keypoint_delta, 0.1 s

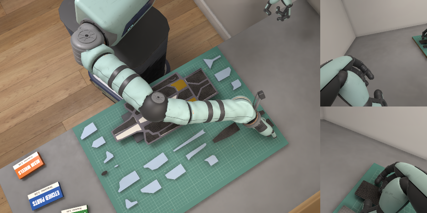R 396 997 207, 41 87 28, 57 0 -82, 23, tips 13 15 90, 13 64 91, 5 37 62. L 417 882 590, -27 86 -42, -85 0 53, 15, tips 14 -20 90, 14 -59 92, 6 -37 62. Base. Camera 1016, 0 96 27, 100 0 0

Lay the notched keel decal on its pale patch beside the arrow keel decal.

R500500500506500491494500508t501508500i501495500m500500499 L500500500496500503504500498i500500500m500500500 B500500500
